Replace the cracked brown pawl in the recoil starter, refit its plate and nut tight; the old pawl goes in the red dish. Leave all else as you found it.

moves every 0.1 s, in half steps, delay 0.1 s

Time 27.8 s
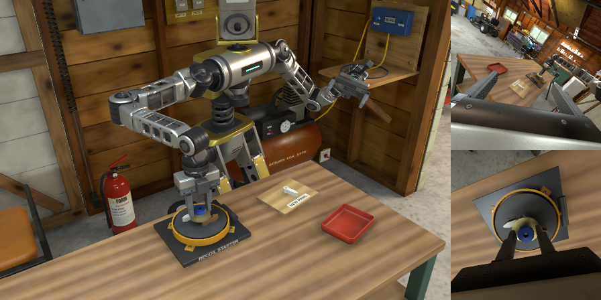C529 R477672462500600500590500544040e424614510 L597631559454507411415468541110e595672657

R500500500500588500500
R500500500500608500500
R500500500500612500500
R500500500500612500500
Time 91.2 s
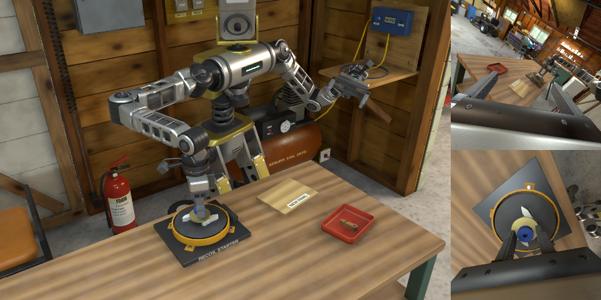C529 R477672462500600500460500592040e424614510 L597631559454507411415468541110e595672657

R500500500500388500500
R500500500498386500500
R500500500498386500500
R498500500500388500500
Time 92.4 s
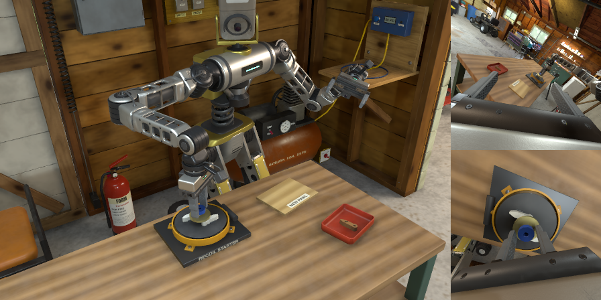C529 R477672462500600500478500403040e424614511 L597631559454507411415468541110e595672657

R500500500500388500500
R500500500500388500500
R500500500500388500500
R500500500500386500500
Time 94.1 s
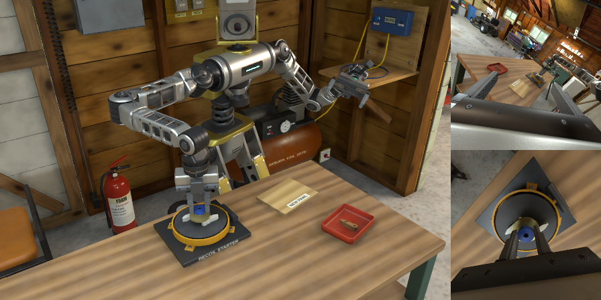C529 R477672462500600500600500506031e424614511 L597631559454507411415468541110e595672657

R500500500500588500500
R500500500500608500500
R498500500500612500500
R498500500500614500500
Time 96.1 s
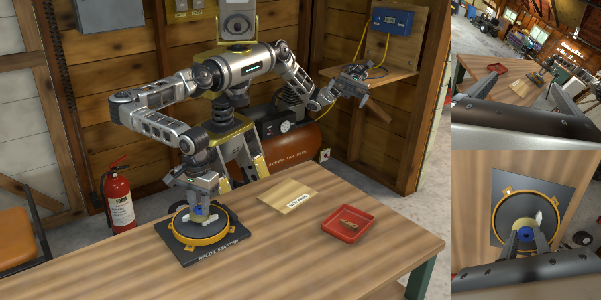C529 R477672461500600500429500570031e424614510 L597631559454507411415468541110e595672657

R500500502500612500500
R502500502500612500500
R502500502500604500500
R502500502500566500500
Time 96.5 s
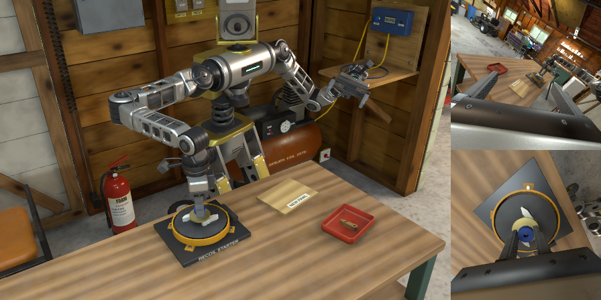C529 R477672462500600500504500600031e424614510 L597631559454507411415468541110e595672657

R502500502500526500500
hold
hold
R502500500500498500510
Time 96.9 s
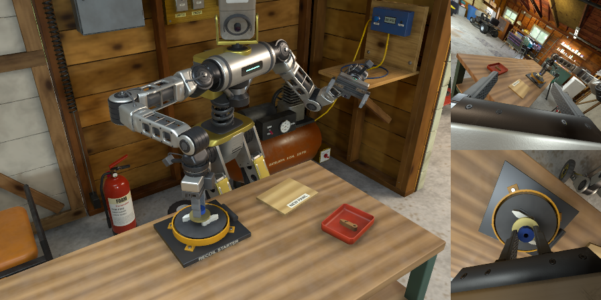C529 R477672462500600500524500597031e424614510 L597631559454507411415468541110e595672657

R502500500500498500509
hold
hold
R498500500500492500500
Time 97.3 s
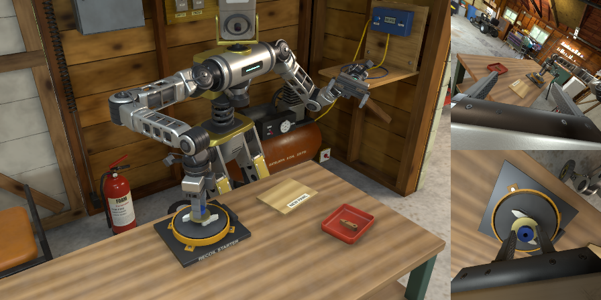C529 R477672462500600500524500597040e424614510 L597631559454507411415468541110e595672657

R500500500500454500500
R500500500500414500500
R500500500500392500500
R500500500500388500500
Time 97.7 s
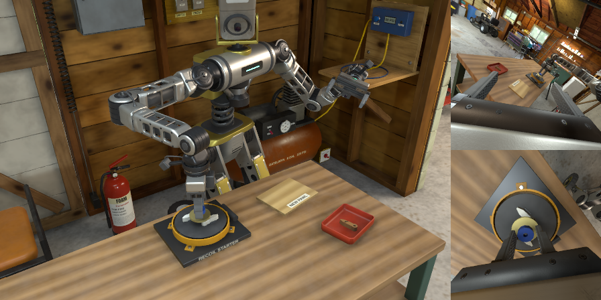C529 R477672462500600500481500598040e424614510 L597631559454507411415468541110e595672657

R500500500500390500500
R500500500500390500500
R500500500500390500500
R500500500500388500500
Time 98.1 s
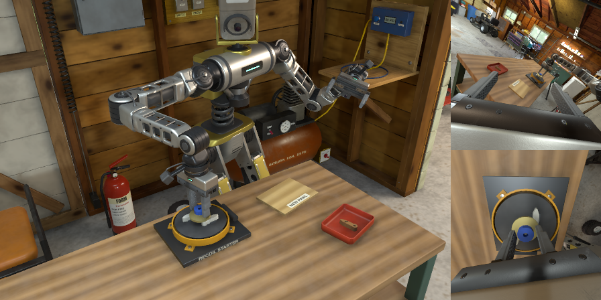C529 R477672462500600500415500553040e424614510 L597631559454507411415468541110e595672657

R500500500500388500500
R500500500500390500500
R500500500500390500500
R500500500500388500500
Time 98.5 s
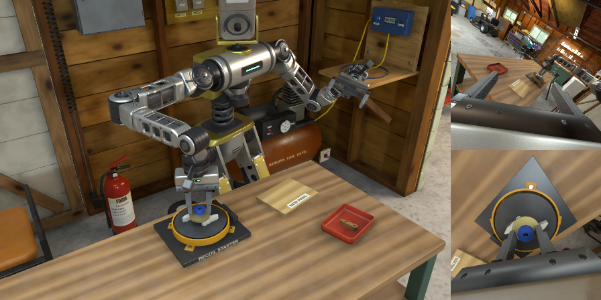C529 R477672462500600500403500474040e424613510 L597631559454507411415468541110e595672657

R500500500500388500500
R500500500500390500500
R500500500500390500500
R500500500500388500500
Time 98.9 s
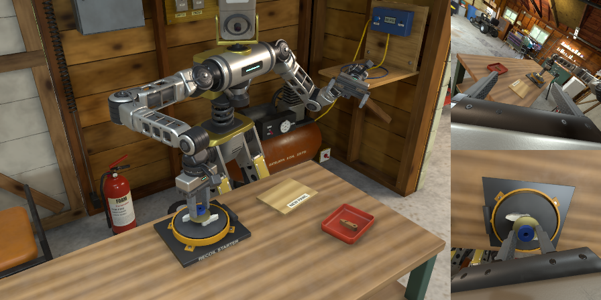C529 R477672462500600500453500412040e424613511 L597631559454507411415468541110e595672657

R500500500500388500500
R500500500500390500500
R500500500500390500500
R500500500500390500500
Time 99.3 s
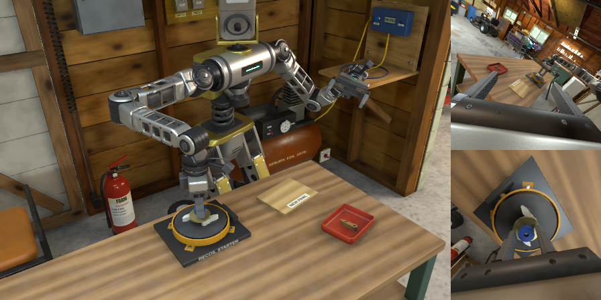C529 R477672462500600500523500403040e424613511 L597631559454507411415468541110e595672657

R500500500500388500500
R500500500500388500500
R500500500500390500500
R500500500500390500500
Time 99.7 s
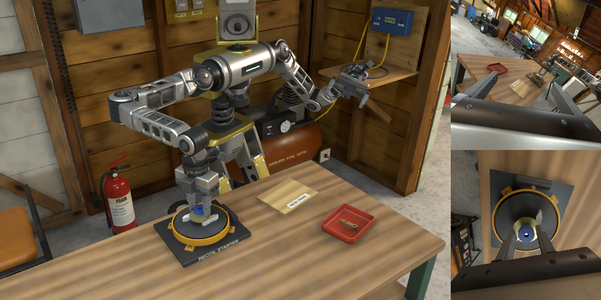C529 R477672462500600500592500460040e424613511 L597631559454507411415468541110e595672657

R500500500500390502500
R500500500500396502500
R500502500500434500500
R500500500500476500500
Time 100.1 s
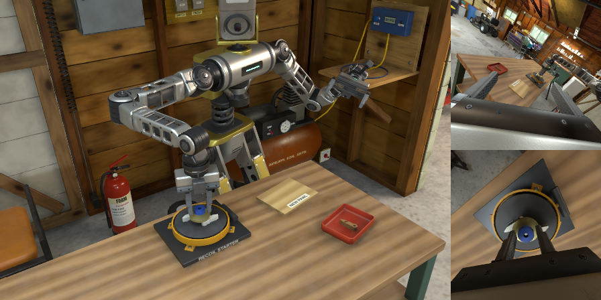C529 R477672462500600500594500535040e424613511 L597631559454507411415468541110e595672657

hold
R500500500
R500500500500500500486
hold
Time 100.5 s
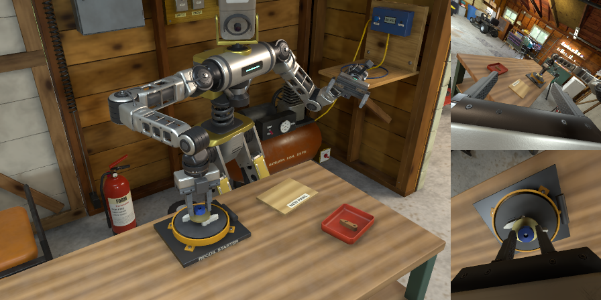C529 R477672462500600500592500539039e424613511 L597631559454507411415468541110e595672657

hold
hold
R500500500500508500494
R500500500500546500500
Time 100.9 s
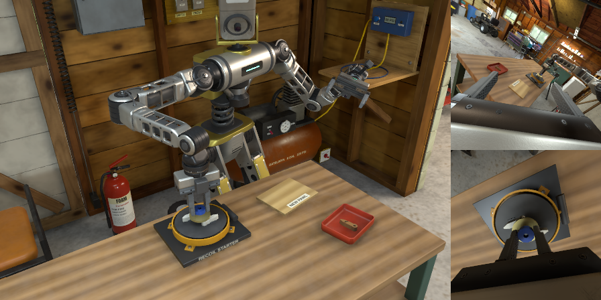C529 R477672462500600500593500537031e424613511 L597631559454507411415468541110e595672657

R500500500500586500500
R500500500500606500500
R500500500500610500500
R500500500500612500500
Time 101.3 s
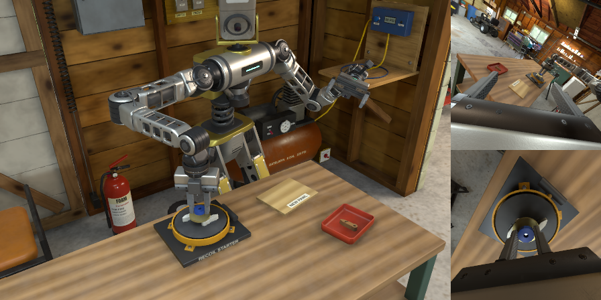C529 R477672462500600500594500467031e424614510 L597631559454507411415468541110e595672657

R498500500500612500500
R498500500500610500500
R498500500500610500500
R498500500500612500500
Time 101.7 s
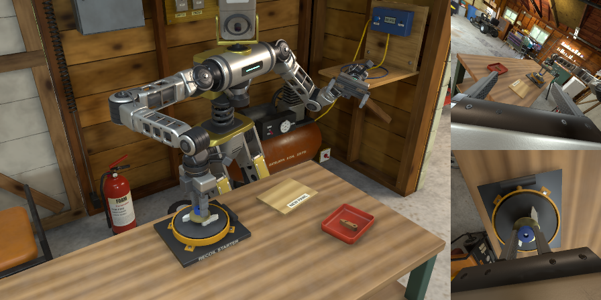C529 R477672462500600500540500409031e424614510 L597631559454507411415468541110e595672657

R498500500500612500500
R498500500500610500500
R498500502500610500500
R498500502500612500500
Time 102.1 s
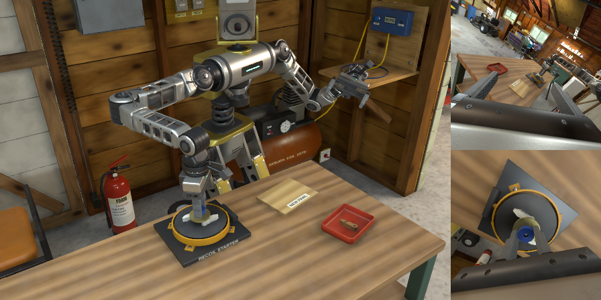C529 R477672462500600500461500408031e424614510 L597631559454507411415468541110e595672657

R498500502500612500500
R498500502500610500500
R498500502500610500500
R498500502500612500500
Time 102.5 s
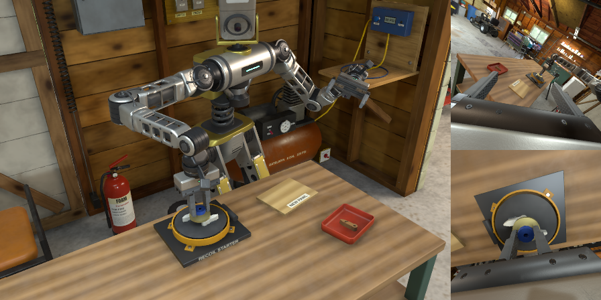C529 R477672461500600500406500466031e424613510 L597631559454507411415468541110e595672657

R498500502500612500500
R500500504500610500500
R500500504500610500500
R500500504500610500500
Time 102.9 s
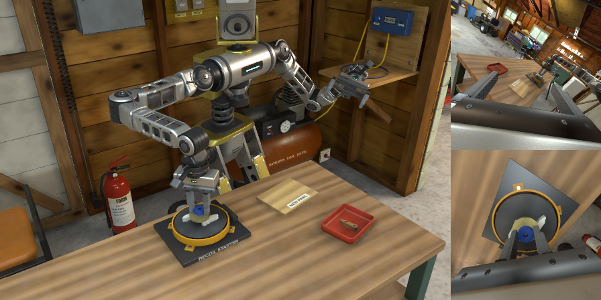C529 R477672461500600500411500546031e424613510 L597631559454507411415468541110e595672657

R500500502500610500500
R500500502500610500500
R500500502500612500500
R500500502500612500500
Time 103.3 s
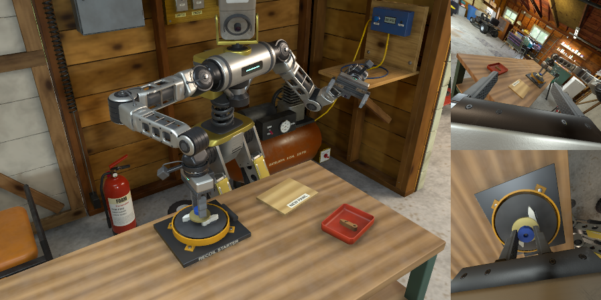C529 R477672462500600500474500596031e424613511 L597631559454507411415468541110e595672657

R500500502500604500500
R502500502500564500500
R502500502500524500500
hold
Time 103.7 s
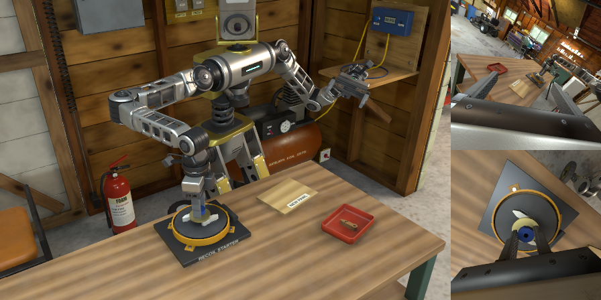C529 R477672462500600500523500597031e424613510 L597631559454507411415468541110e595672657

hold
R500500500500498500510
R500500500500498500509
hold
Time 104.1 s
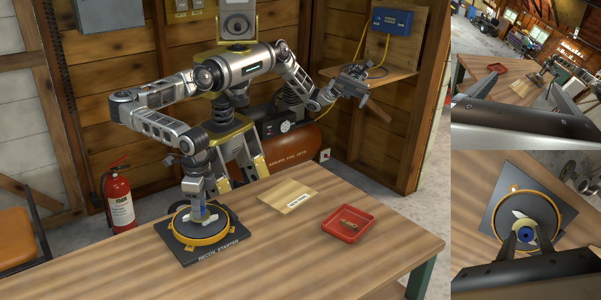C529 R477672462500600500523500597041e424613510 L597631559454507411415468541110e595672657

hold
R500500500500492500500
R500500500500454500500
R500500500500414500500
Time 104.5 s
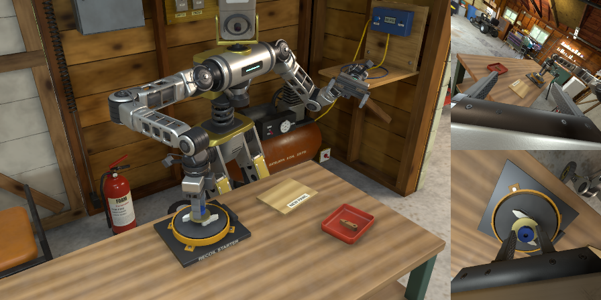C529 R477672462500600500509500600040e424613511 L597631559454507411415468541110e595672657

R500500500500394500500
R500500500500390500500
R500500500500390500500
R500500500500390500500
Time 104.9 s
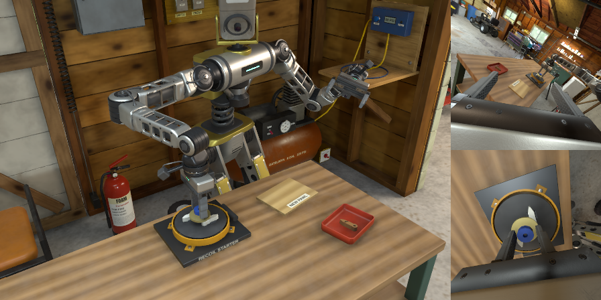C529 R477672462500600500435500576040e424613511 L597631559454507411415468541110e595672657

R500500500500388500500
R500500500500388500500
R500500500500390500500
R500500500500390500500
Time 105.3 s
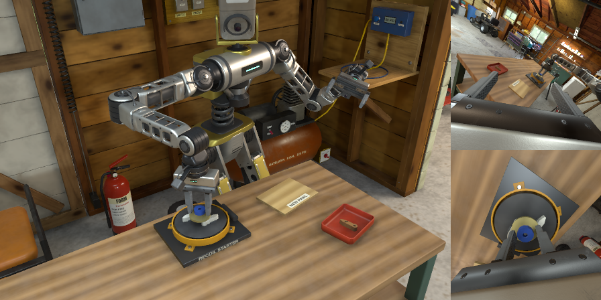C529 R477672462500600500400500504040e424613511 L597631559454507411415468541110e595672657

R500500500500390500500
R500500500500388500500
R500500500500388500500
R500500500500390500500
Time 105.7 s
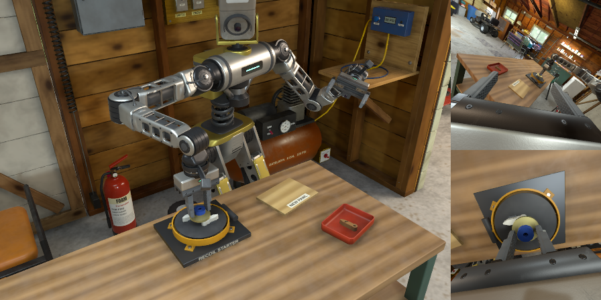C529 R477672462500600500429500429040e424613511 L597631559454507411415468541110e595672657

R500500500500390500500
R500500500500390500500
R500500500500390500500
R500500500500388500500
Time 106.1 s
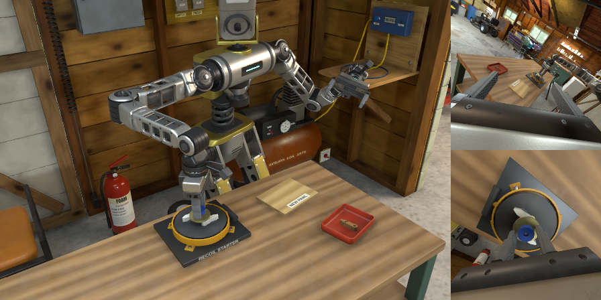C529 R477672462500600500503500400040e424613511 L597631559454507411415468541110e595672657

R500500500500388500500
R500500500500390500500
R500500500500390500500
R500500500500390500500
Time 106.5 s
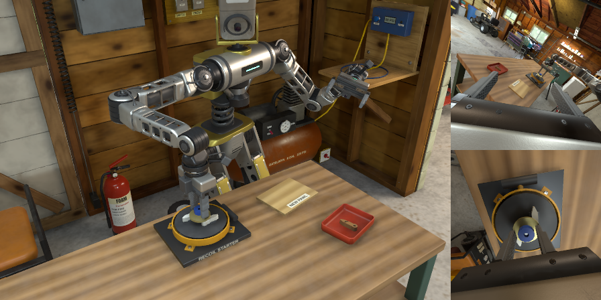C529 R477672462500600500575500434040e424613511 L597631559454507411415468541110e595672657

R500500500500390500500
R500500500500388500500
R500500500500388500500
R500500500500396500500
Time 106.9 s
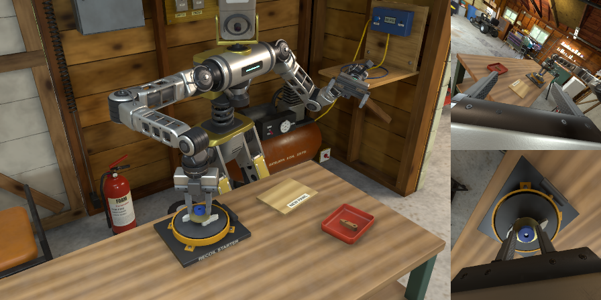C529 R477672462500600500599500511040e424613511 L597631559454507411415468541110e595672657

R500500500500436500500
R500500500500476500500
hold
hold
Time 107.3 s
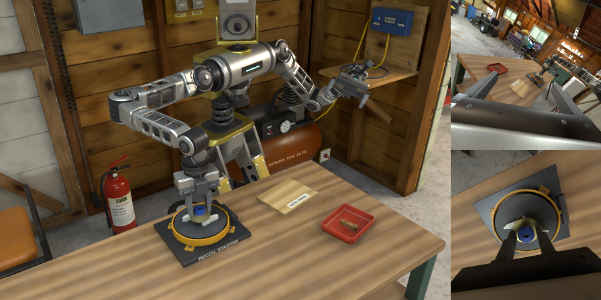C529 R477672462500600500592500539040e424613511 L597631559454507411415468541110e595672657

R500500500500502500486
hold
hold
hold
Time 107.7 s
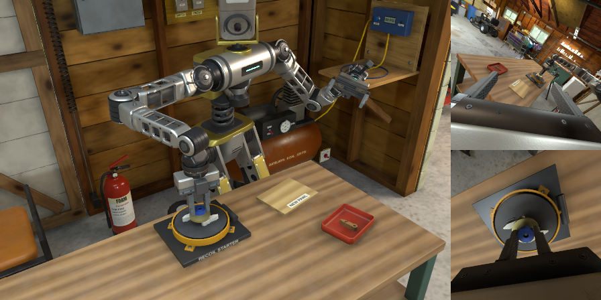C529 R477672462500600500592500539031e424613511 L597631559454507411415468541110e595672657

R500500500500508502500
R500500500500546502494
R500500500500586500500
R500500500500606500500
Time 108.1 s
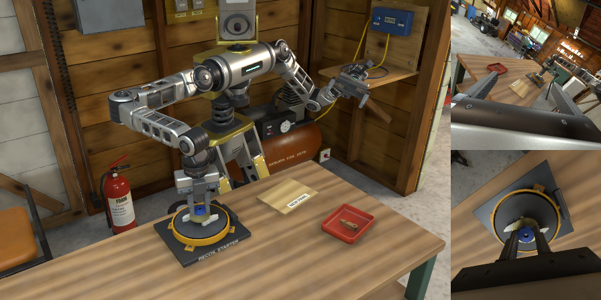C529 R477672462500600500600500507031e424613510 L597631559454507411415468541110e595672657

R500500500500610500500
R500500500500610500500
R498500500500610500500
R498500500500612500500
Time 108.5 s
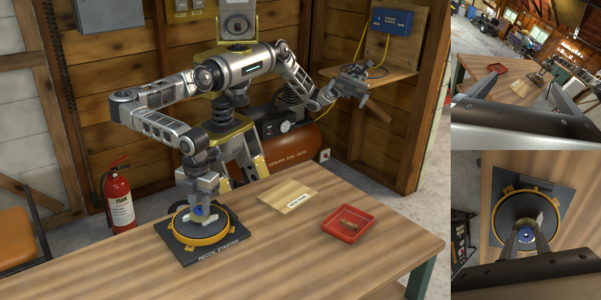C529 R477672462500600500574500432031e424613510 L597631559454507411415468541110e595672657

R498500500500612500500
R498500500500610500500
R498500500500610500500
R498500500500612500500
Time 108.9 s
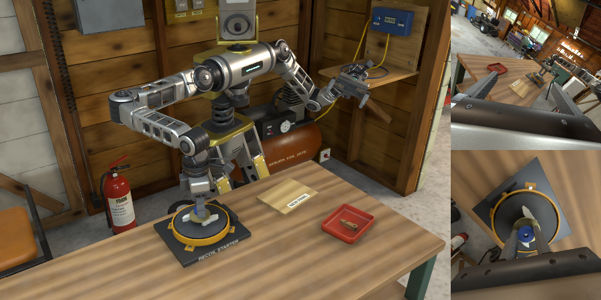C529 R477672462500600500501500400031e424613510 L597631559454507411415468541110e595672657

R498500502500612500500
R498500502500610500500
R498500502500610500500
R498500502500612500500
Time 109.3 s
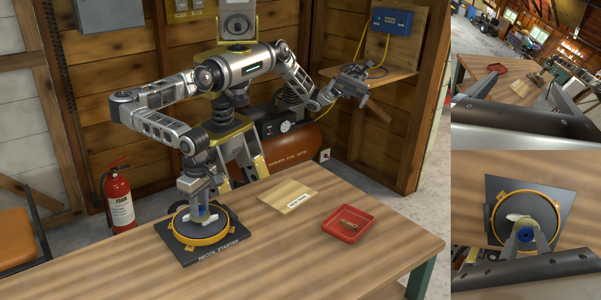C529 R477672461500600500427500432031e424613510 L597631559454507411415468541110e595672657

R498500502500612500500
R498500502500610500500
R498500502500610500500
R500500502500610500500
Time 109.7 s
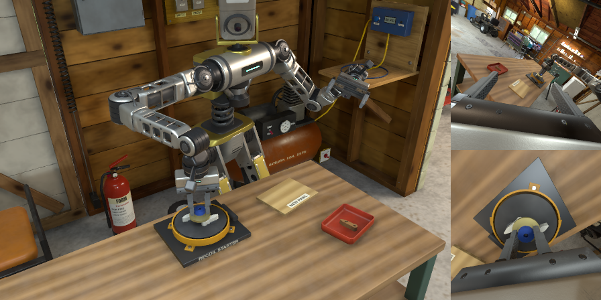C529 R477672461500600500400500507031e424613510 L597631559454507411415468541110e595672657

R500500502500612500500
R500500502500612500500
R500500502500610500500
R500500502500610500500
